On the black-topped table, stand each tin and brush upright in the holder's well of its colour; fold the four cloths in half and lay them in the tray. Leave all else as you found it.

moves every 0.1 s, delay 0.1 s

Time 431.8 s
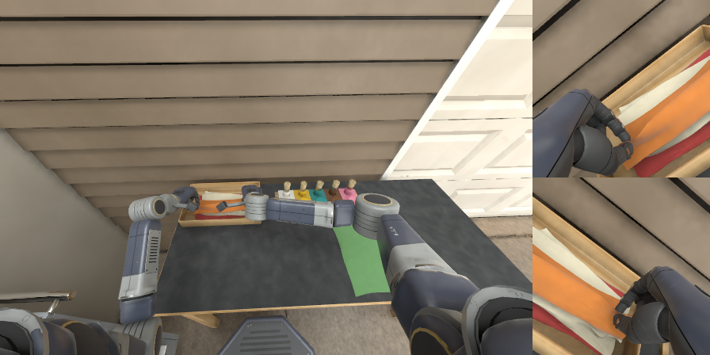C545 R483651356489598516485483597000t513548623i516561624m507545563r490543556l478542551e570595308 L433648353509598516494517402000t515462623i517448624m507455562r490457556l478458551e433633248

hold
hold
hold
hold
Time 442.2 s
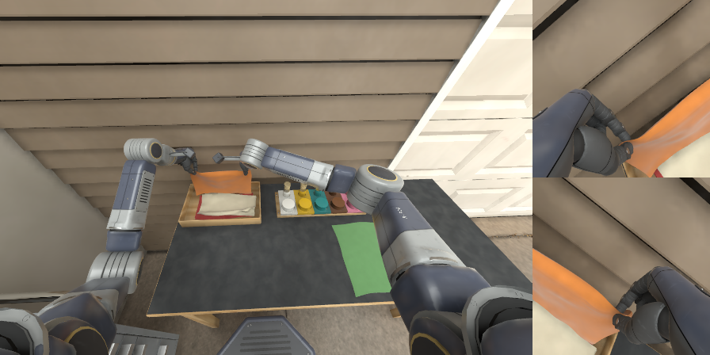C545 R482625375490599507485491598000t514547623i516561624m507545563r490543556l478542551e565578314 L432622375509599508494508401000t515462623i517448624m507455562r490457556l478458551e417613279

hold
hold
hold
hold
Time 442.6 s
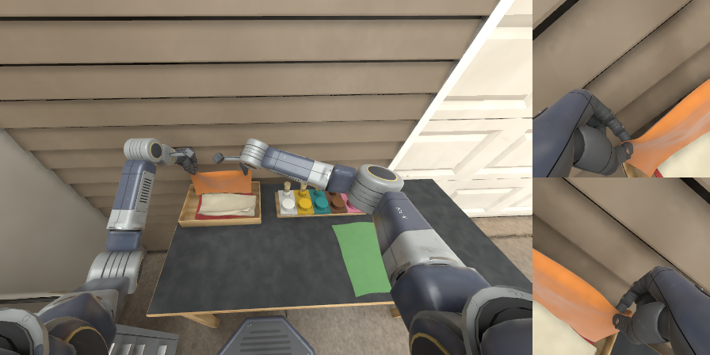C545 R482625375490599507485491598000t514547623i516561624m507545563r490543556l478542551e565578314 L432622375509599508494508401000t515462623i517448624m507455562r490457556l478458551e417613279

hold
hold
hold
R501502497 L501502497
R501504495 L501505495
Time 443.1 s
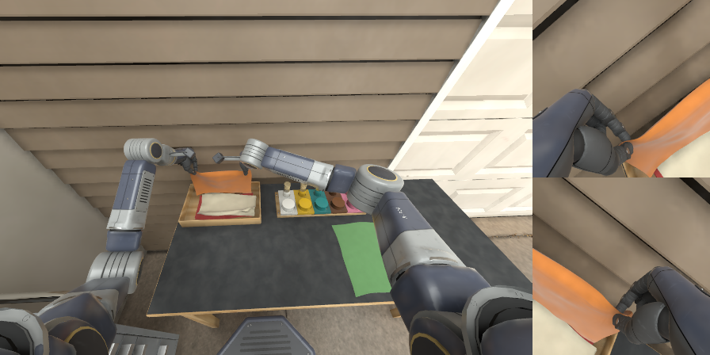C545 R482625375490599507485491598000t514547623i516561624m507545563r490543556l478542551e565578314 L432622375509599508494508401000t515462623i517448624m507455562r490457556l478458551e417613279

R501506495i501492498 L501507494
R501507495 L501507494
R501508496 L501509496
R501509498 L501510498
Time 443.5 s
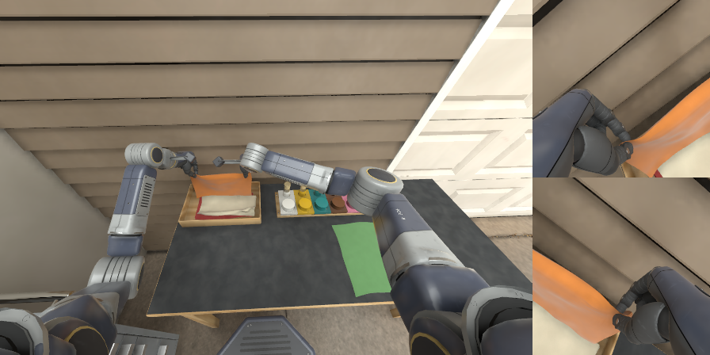C545 R482627373490599507485491598000t514547623i516561624m507545563r490543556l478542551e566579314 L432625373509599508494508401000t515462623i517448624m507455562r490457556l478458551e418615277

R501509501e498501500 L501510501
R501508502 L500509502
R501507504 L501509503
R501507504i501491497 L501508505
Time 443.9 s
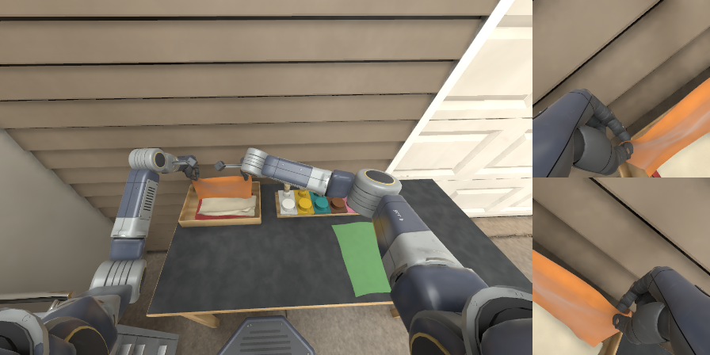C545 R482632374490599507485491598000t514547623i516561624m507545563r490543556l478542551e565581314 L432629374509599507494508401000t515462623i517448624m507455562r490457556l478458551e419616275

R500507504 L501508505
R500507503 L500508504e498499501
R501508502 L500509502e498500499
R501508501 L500509500
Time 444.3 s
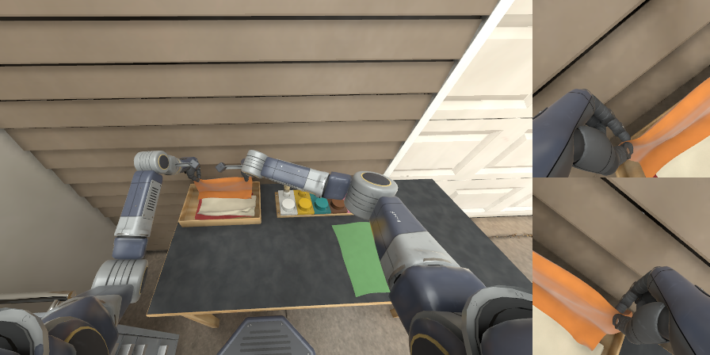C545 R482635376490599507485491598000t514547623i516561624m507545563r490543556l478542551e564582313 L432633376509599507494508401000t515462623i517448624m507455562r490457556l478458551e419616276

R501506500 L501508499
R501505499 L501506500
hold
L501500499
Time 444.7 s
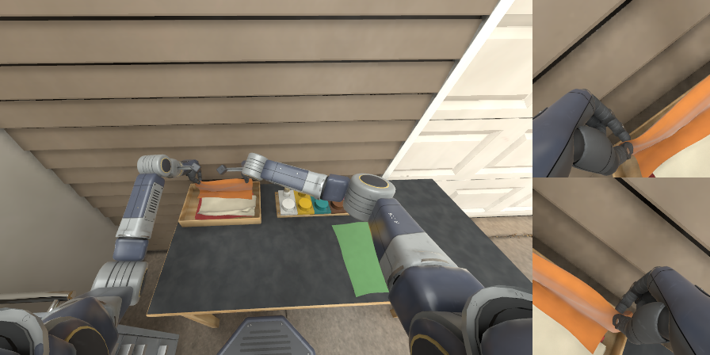C545 R482638376490599507485491598000t514547623i516561624m507545563r490543556l478542551e564584313 L432637377509599507494508401000t515462623i517448624m507455562r490457556l478458551e419617275

hold
hold
hold
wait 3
R501495499 L501494499
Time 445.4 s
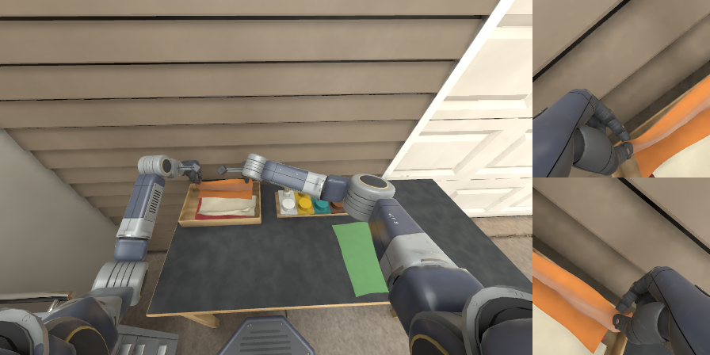C545 R482638376490599507485491598000t514547623i516561624m507545563r490543556l478542551e564584313 L432637377509599508494508401000t515462623i517448624m507455562r490457556l478458551e420617275

R502490500 L501489500
R502487501 L502485501
R502486501 L502483500
R502484501 L502481500
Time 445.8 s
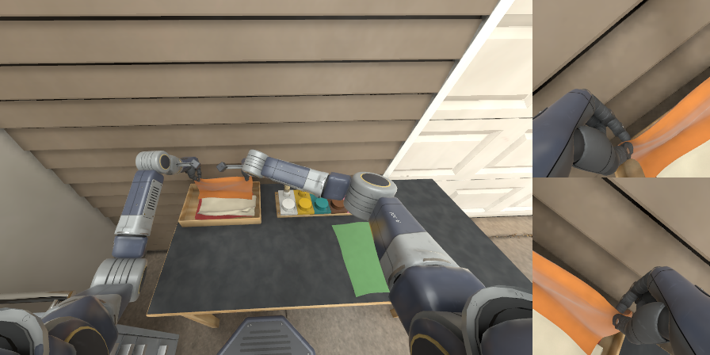C545 R482634377490599507485491598000t514547623i516561624m507545563r490543556l478542551e564582313 L432633377509599507494508401000t515462623i517448624m507455562r490457556l478458551e419616276

R502483501e500489503 L502480501
R502484501 L502481501
R501485500 L502483500
R501487500 L501485500
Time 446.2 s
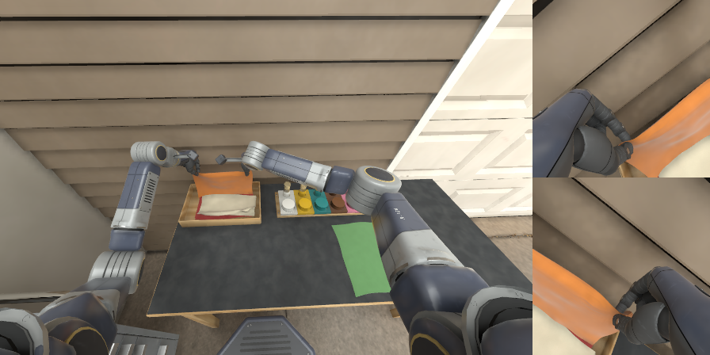C545 R483628378490599507485491598000t514547623i516561624m507545563r490543556l478542551e564579314 L432625378509599508494508401000t515462623i517448624m507455562r490457556l478458551e418613279

R501488500 L501487500
R501491500 L501490499
R500493500 L501492499
L500494499
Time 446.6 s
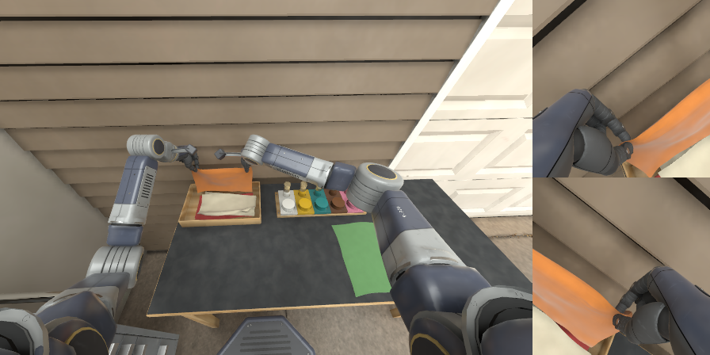C545 R483624378490599507485491598000t514547623i516561624m507545563r490543556l478542551e565577315 L433620378509599508494508401000t515462623i517448624m507455562r490457556l478458551e417611281

R501498499
hold
hold
hold
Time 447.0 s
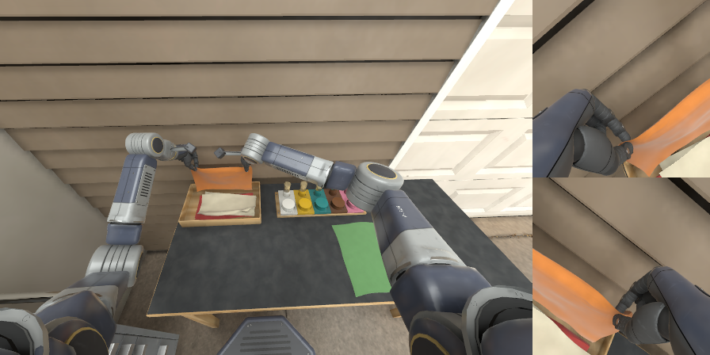C545 R483623378490599507485491598000t514547623i516561624m507545563r490543556l478542551e564576315 L432619378509599508494508401000t515462623i517448624m507455562r490457556l478458551e417610282

hold
R501502496501500500500 L501502497501500500500
R501504494 L501504494502500500500
R501506493502500500500 L501505492502500500500
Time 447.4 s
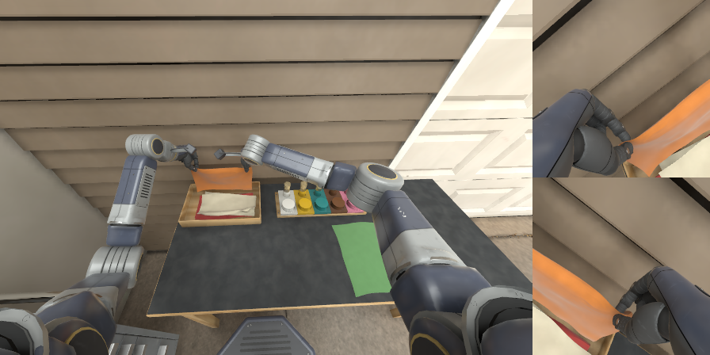C545 R483624377490599508485491598000t514547623i516561624m507545563r490543556l478542551e565577315 L432620377509599508494509401000t515462623i517448624m507455562r490457556l478458551e417611281

R501507492503500500500 L501506492502500500500
R501507491 L501506492503500500500
R501507491502500501500 L501507491
R501507491502500501500e505504498 L502506490502500500500
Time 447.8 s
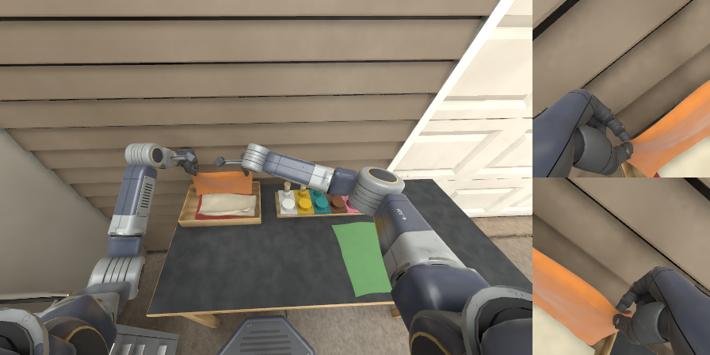C545 R483627375490599511485488598000t514547623i516561624m507545563r490543556l478542551e566579314 L432623375509599512494513401000t515462623i517448624m507455562r490457556l478458551e418615277

R501506490502500500500e503502499 L502505490502500500500
R502505490502500500500 L501505490502500500500
R501505490502500500500 L500505490502500500500
R501505491 L501505490
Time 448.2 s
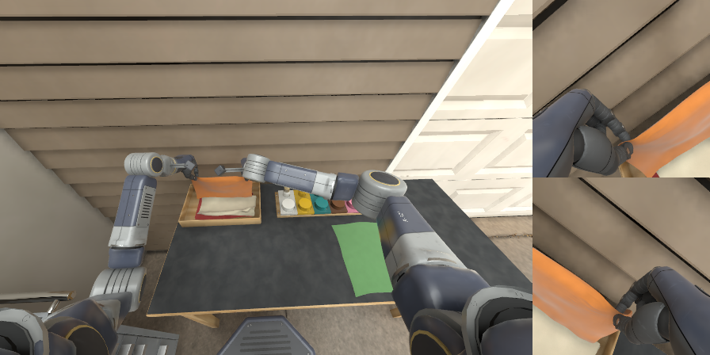C545 R483630371489598514485484598000t513547623i516561624m507545563r490543556l478542551e568581313 L433626371509598515494516401000t515462623i517448624m507455562r490457556l478458551e419619272

R501507491501500500500 L501506491501500500500
R502507493 L501507493
R501507495 L501507495
R501506497 L501506497
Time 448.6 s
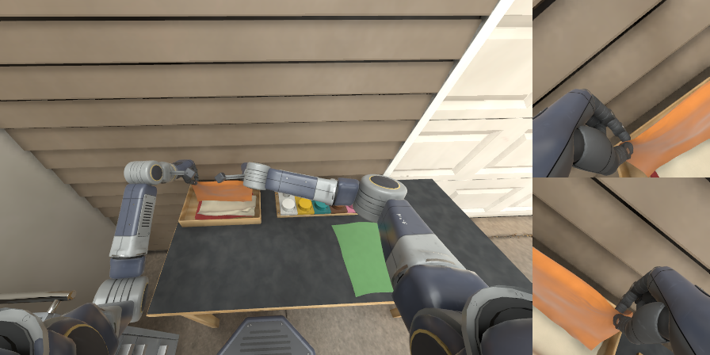C545 R483633368489598515485483597000t513547623i516561624m507545563r490543556l478542551e569583312 L433629368509598516494517402000t515462623i517448624m507455562r490457556l478458551e421622267

R500505498 L501505498
R501502498 L500503498
hold
R501499499
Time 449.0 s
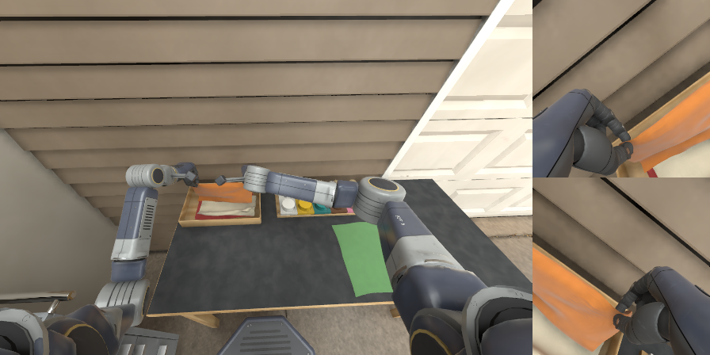C545 R483635367489598515485483597000t513547623i516561624m507545563r490543556l478542551e569585312 L433631367509598516494517402000t515462623i517448624m507455562r490457556l478458551e422623266

L501499499
hold
hold
hold
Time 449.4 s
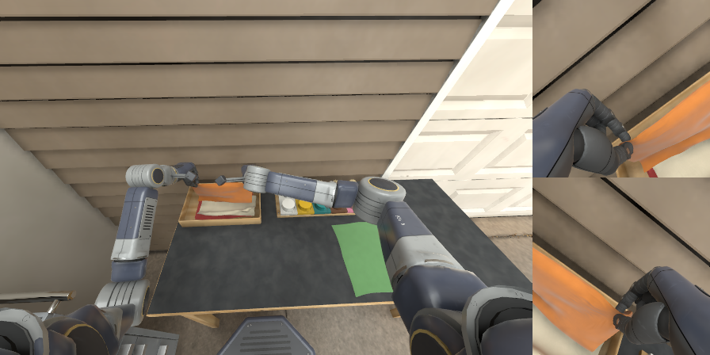C545 R483635368489598515485483597000t513548623i516561624m507545563r490543556l478542551e569585312 L433631367509598516494517402000t515462623i517448624m507455562r490457556l478458551e422623266

hold
hold
hold
hold
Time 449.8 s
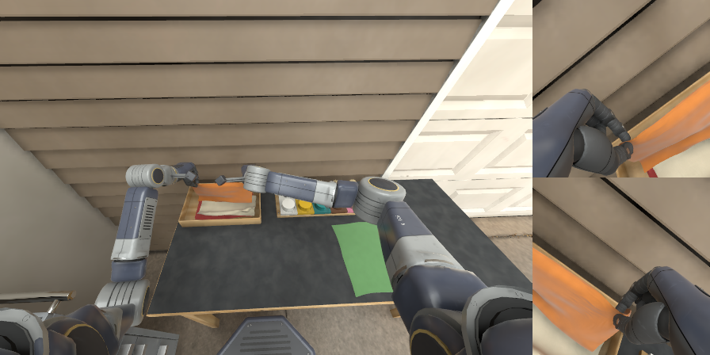C545 R483635368489598515485483597000t513548623i516561624m507545563r490543556l478542551e569585312 L433631367509598516494517402000t515462623i517448624m507455562r490457556l478458551e422623266

hold
hold
hold
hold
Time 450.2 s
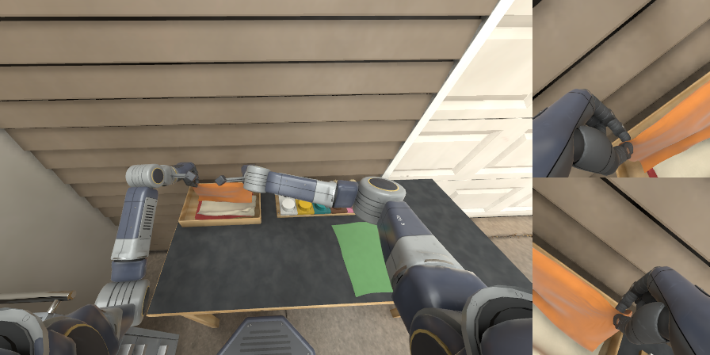C545 R483635368489598515485483597000t513548622i516561624m507545563r490543556l478542551e569585312 L433631367509598516494517402000t515462623i517448624m507455562r490457556l478458551e422623266

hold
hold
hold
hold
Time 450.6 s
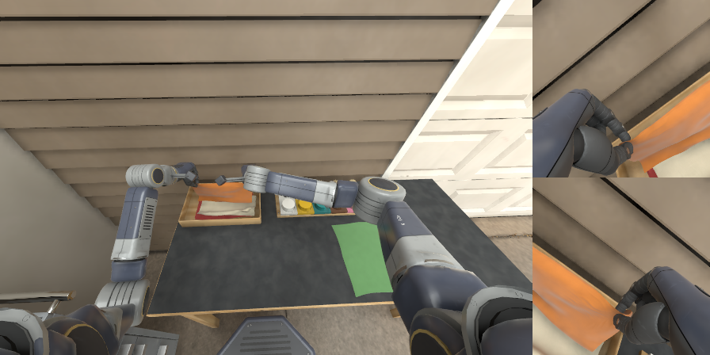C545 R483635368489598515485483597000t513548622i516561624m507545563r490543556l478542551e569585312 L433631367509598516494517402000t515462623i517448624m507455562r490457556l478458551e422623266

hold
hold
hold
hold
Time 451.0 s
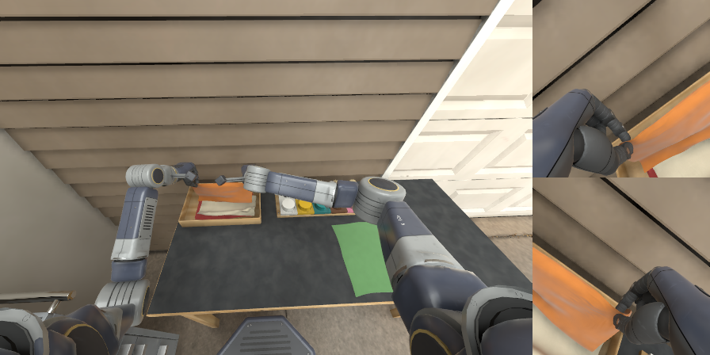C545 R483635368489598515485483597000t513548622i516561624m507545563r490543556l478542551e569585312 L433631367509598516494517402000t515462623i517448624m507455562r490457556l478458551e422623266

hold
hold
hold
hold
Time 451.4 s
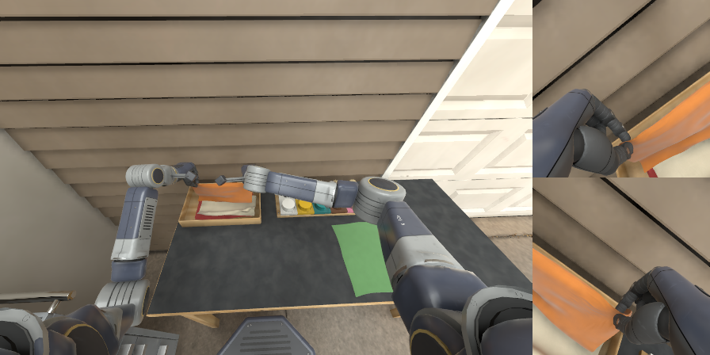C545 R483635368489598515485483597000t513548622i516561624m507545563r490543556l478542551e569585312 L433631367509598516494517402000t515462623i517448624m507455562r490457556l478458551e422623266

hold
R500496501501500501500 L501495501501500500500
R500492503502500501500 L500492503502500500500
R501489504502500500500 L500490504502500500500
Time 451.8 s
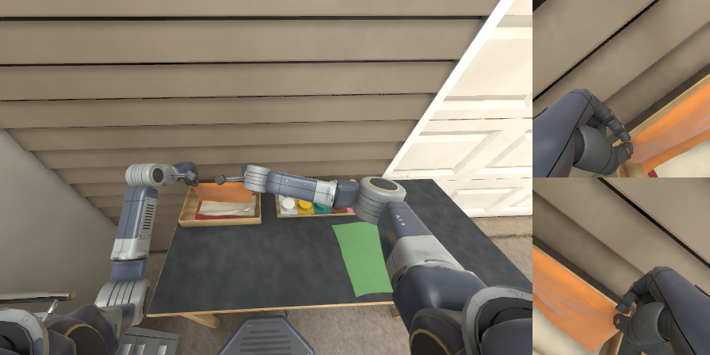C545 R483634368488598516485482597000t513548622i516561624m507545563r490543556l478542551e569585312 L433630368509598517494518402000t515462623i517448624m507455562r490457556l478458551e422623266

R501488504502500500500e499492503 L500488505502500500500
R500487505503500500500 L500487506503500500500
R500487507503500501500 L501487507503500499500e494493506
R500487510503500501500 L500488509503500499500
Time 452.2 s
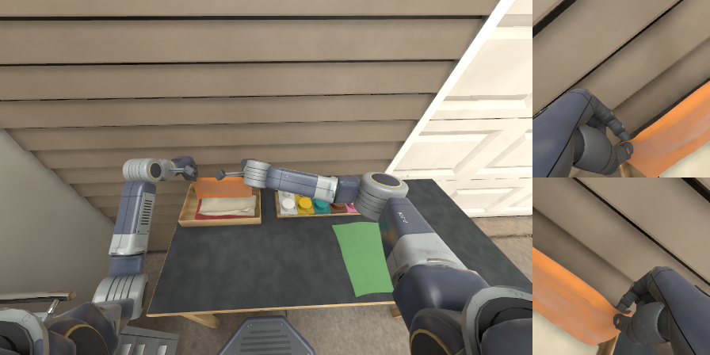C545 R483628371488597520485478596000t513548622i516561624m507545563r490543556l478542551e569581313 L433624371510597521494522403000t515462623i517448624m507455562r490457556l478458551e420621269

R500488511504500500500 L499489511504500500500
R500490512504500500500 L500490512504500500500
R501492513504500501500 L500492512504500500500
R501494512504500501500 L501495512504500500500
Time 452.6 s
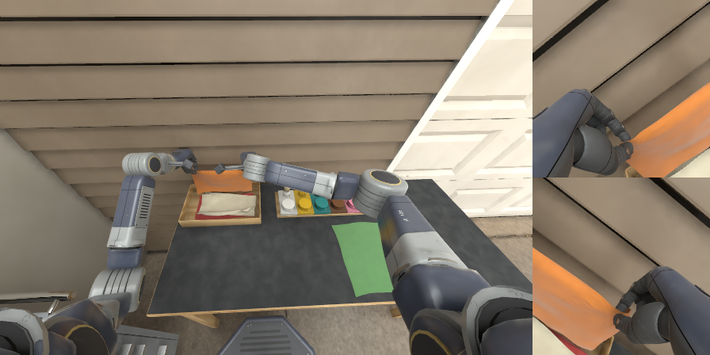C545 R483624377488596525485474595000t513548622i516561624m507545563r490543556l478542551e569580313 L432621376510596525494526404000t515462623i517448624m507455562r490457556l478458551e419619272

R501496511504500501500 L501496512504500500500
R500498510503500501500 L501498510504500500500
R500500509503500501500 L500500508503500500500
R500500508e497498501 L500500507502500500500
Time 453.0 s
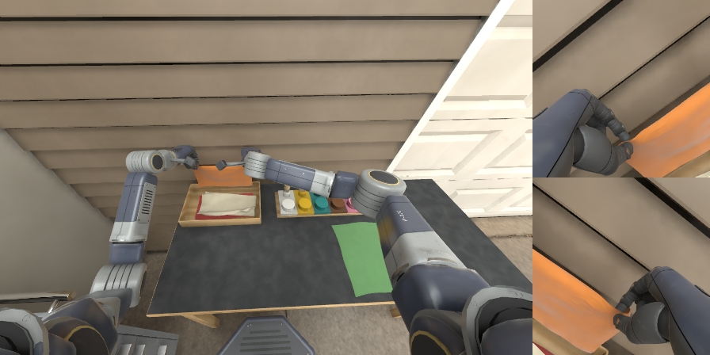C545 R482623382487595529485469594000t513548622i516561624m507545563r490543556l478542551e568580313 L432620382510595531494531405000t515462623i517448624m507455562r490457556l478458551e419618274

R501500506502500500500 L500500506502500500500
R501500504 L501500505502500500500
R500501503501500500500 L501499504
L501499502501500500500
